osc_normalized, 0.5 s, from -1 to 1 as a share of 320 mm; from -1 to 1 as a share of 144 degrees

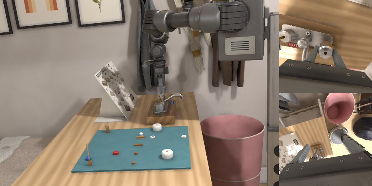R 380 -400 410, -1 0 -100, -97 -24 0, 110. L 486 -94 137, 0 0 -100, 24 -97 0, 47. Base. Camera -57 1492 575, 38 -89 -26, -92 -37 -10

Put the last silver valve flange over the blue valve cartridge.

[0.000, 0.000, 0.000, 0.000, 0.000, 0.000, -1.00, -0.002, 0.000, -0.038, 0.000, 0.000, 0.000, 0.23, 0.000, 0.000, 0.000]
